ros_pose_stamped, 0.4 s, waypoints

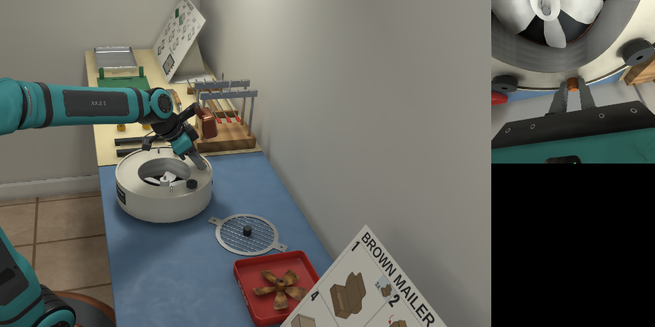R 412 357 103, 55 19 -81, -33 94 0, 21. Camera 504 -803 837, 2 85 -53, 100 2 8
pose: {position: {x: 0.4121, y: 0.3567, z: 0.1026}, orientation: {x: -0.159, y: 0.939, z: 0.053, w: 0.301}}
gripper: {position: 0.0213}

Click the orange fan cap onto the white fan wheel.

pose: {position: {x: 0.4111, y: 0.3565, z: 0.1100}, orientation: {x: -0.159, y: 0.938, z: 0.053, w: 0.303}}
gripper: {position: 0.0112}
